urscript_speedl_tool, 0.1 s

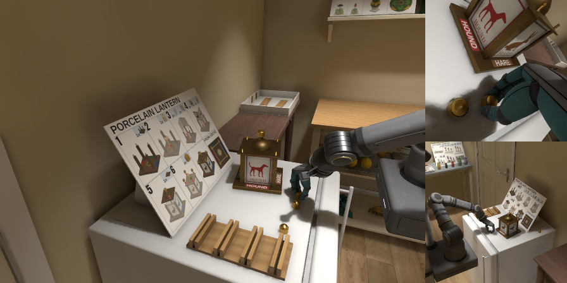R 236 446 636, 0 100 0, -27 0 96, 16, tips 13 24 104, 17 53 105, 3 52 105. Base. Camera 459, -1 40 92, 100 3 0

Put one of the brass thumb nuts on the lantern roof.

speedl(in_tool([0.000, 0.001, -0.100, 0.00, 0.00, 0.00]), a=5)
rq_move(253)
set_thumb([0.000, 0.000, 0.000])
set_index([0.000, 0.000, 0.000])
set_middle([0.000, -0.009, -0.002])
set_base([0.000, 0.000, 0.00])
